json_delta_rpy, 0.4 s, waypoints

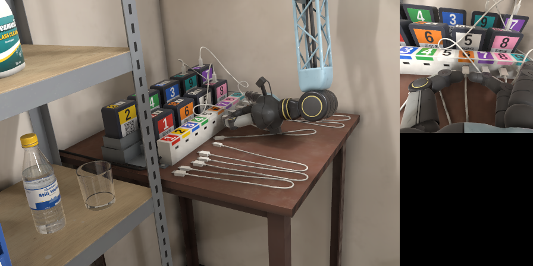R 659 -282 44, 96 -14 -24, -14 -99 3, 9, tips 0 -18 157, 30 122 159, 0 14 159, -30 129 152. Base. Camera 191 823 484, 43 -82 -37, -90 -43 -9

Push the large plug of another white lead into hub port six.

{"arm": {"position": {"x": 12.3, "y": -1.7, "z": 0.9}, "rotation": {"roll": 0.1, "pitch": -0.7, "yaw": 0.0}, "grip": 0.00, "thumb": {"thumb_x": 0.0, "thumb_y": 7.3, "thumb_z": -2.8}, "index": {"index_x": 0.0, "index_y": 4.5, "index_z": -3.6}, "middle": {"middle_x": 0.0, "middle_y": -12.0, "middle_z": -5.1}, "ring": {"ring_x": 0.0, "ring_y": -0.8, "ring_z": 0.8}}, "base": {"forward": 0.1, "left": 0.0, "turn_left": 0.0}}
